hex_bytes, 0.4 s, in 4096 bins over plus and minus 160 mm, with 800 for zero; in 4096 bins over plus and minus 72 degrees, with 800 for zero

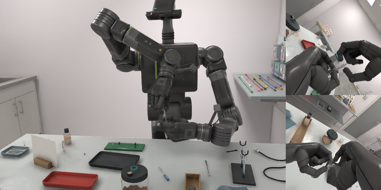R 63 310 936, -4 100 -5, -44 -7 -89, 7, tips 17 31 106, 18 63 107, 7 43 74, -10 40 66, -21 39 59. L 61 329 941, -69 -18 70, 71 0 70, 0, tips 18 -35 106, 19 -55 108, 7 -45 63, -10 -43 56, -22 -42 51. Base. Camera 502, -1 24 97, 100 4 0

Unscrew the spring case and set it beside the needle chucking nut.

7F17F17F780180180EEDD80080080080080080080080080080080080080080080080280480B800800800FFF800800800800800800800800800800800800800800800800800800
